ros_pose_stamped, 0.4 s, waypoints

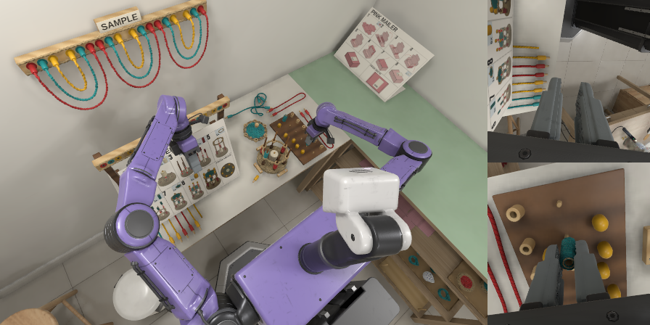R 396 -493 70, 0 0 -100, 3 100 0, 17. L 471 67 312, -50 1 -87, -87 2 50, 19. Base. Camera 122 215 1096, 31 -33 -89, -59 -80 9
right_pose: {position: {x: 0.3956, y: -0.4931, z: 0.0704}, orientation: {x: 0.013, y: 1.000, z: -0.002, w: 0.001}}
right_gripper: {position: 0.0173}
left_pose: {position: {x: 0.4706, y: 0.0672, z: 0.3122}, orientation: {x: 0.675, y: -0.691, z: -0.186, w: 0.179}}
left_gripper: {position: 0.0186}
base: {forward: 0.0000, left: 0.0000, turn_left: 0.000}

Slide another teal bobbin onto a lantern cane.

right_pose: {position: {x: 0.3897, y: -0.3847, z: 0.1891}, orientation: {x: 0.012, y: 1.000, z: -0.003, w: 0.000}}
right_gripper: {position: 0.0132}
left_pose: {position: {x: 0.4705, y: 0.0676, z: 0.3122}, orientation: {x: 0.675, y: -0.691, z: -0.186, w: 0.179}}
